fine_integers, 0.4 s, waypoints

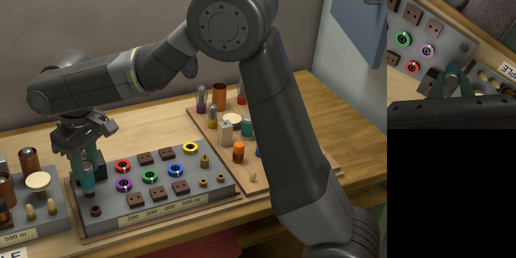R 490 292 924, 0 0 -100, -50 87 0, 29. Base. Camera -268 468 1575, 70 -40 -59, -49 -87 1
49036,29184,92419,8093,-30312,34,2857,0,0,0

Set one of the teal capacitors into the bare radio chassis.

49039,29169,92063,5153,-30945,41,2468,4,5,-1
